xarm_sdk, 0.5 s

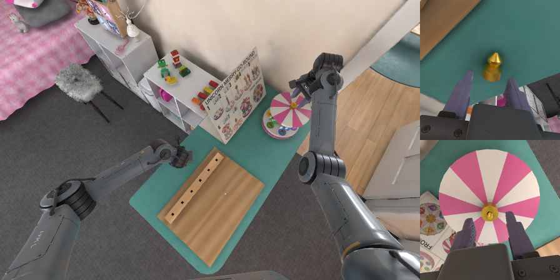R 622 -446 227, 0 0 -100, -96 -29 0, 46. L 469 94 44, 31 -2 -95, 6 100 0, 50. Base. Head -6 69. Camera 216 -6 886, 36 -4 -93, -10 -100 0
right.set_servo_cartesian([622.4, -445.6, 226.8, 179.9, 0.2, -73.4])
right.set_gripper_position(419)
left.set_servo_cartesian([469.5, 94.4, 44.1, -179.8, 18.2, 176.8])
left.set_gripper_position(449)
base.move(0.0, 0.0, 0.0)
head.move(-5.6, 68.8)

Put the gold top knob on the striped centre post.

right.set_servo_cartesian([622.7, -445.6, 226.9, 180.0, 0.1, -73.5])
left.set_servo_cartesian([473.7, 94.5, 19.8, -179.7, 17.9, 176.9])
